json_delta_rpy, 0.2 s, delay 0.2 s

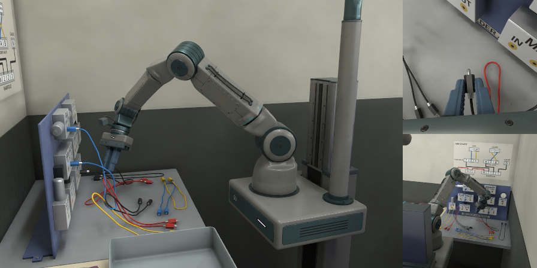R 568 -277 133, 37 33 -87, 67 -75 0, 14. Base. Camera 648 1034 555, -30 -92 -23, -95 31 -1

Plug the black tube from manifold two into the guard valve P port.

{"arm": {"position": {"x": 11.3, "y": -8.8, "z": 32.4}, "rotation": {"roll": 0.1, "pitch": -0.2, "yaw": -17.6}, "grip": 0.00}}
